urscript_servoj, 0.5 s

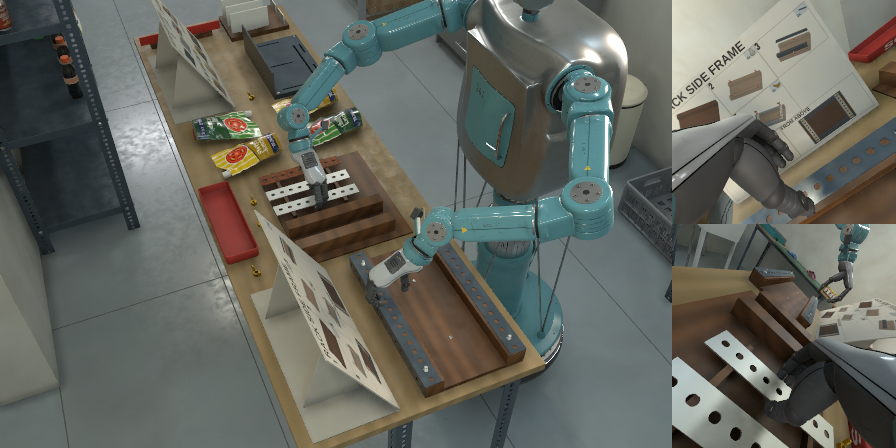R joints 79 20 -97 49 127 -56 -79, 558 -103 878, 0 2 -100, 0 100 2, 33, tips 15 22 124, 21 70 125, 4 70 125. L joints 87 61 -97 95 60 -46 52, 562 335 962, -1 -10 -100, -100 -6 1, 49, tips 16 3 124, 21 -61 125, 4 -61 125. Torso joints 354. Base. Camera 997 1253 2178, -24 -67 -70, -93 37 -3
servoj([1.3735, 0.3530, -1.6979, 0.8524, 2.2121, -0.9758, -1.3807]) # right
rq_move(168) # right
set_thumb([0.015, 0.022, 0.124]) # right
set_index([0.021, 0.070, 0.125]) # right
set_middle([0.004, 0.070, 0.125]) # right
servoj([1.5159, 1.0712, -1.6944, 1.6558, 1.0439, -0.8040, 0.9112]) # left
rq_move(126) # left
set_thumb([0.016, 0.003, 0.124]) # left
set_index([0.021, -0.061, 0.125]) # left
set_middle([0.004, -0.061, 0.125]) # left
set_torso([0.354])
set_base([0.000, 0.000, 0.0000])

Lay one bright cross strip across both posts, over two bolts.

servoj([1.3954, 0.3683, -1.6975, 0.8909, 2.2028, -0.9779, -1.3480]) # right
rq_move(210) # right
set_thumb([0.015, 0.031, 0.122]) # right
set_index([0.021, 0.065, 0.124]) # right
set_middle([0.004, 0.066, 0.124]) # right
servoj([1.5161, 1.0720, -1.6944, 1.6570, 1.0435, -0.8043, 0.9118]) # left
set_thumb([0.015, 0.003, 0.124]) # left
set_index([0.020, -0.061, 0.125]) # left
set_base([0.000, 0.000, 0.0001])
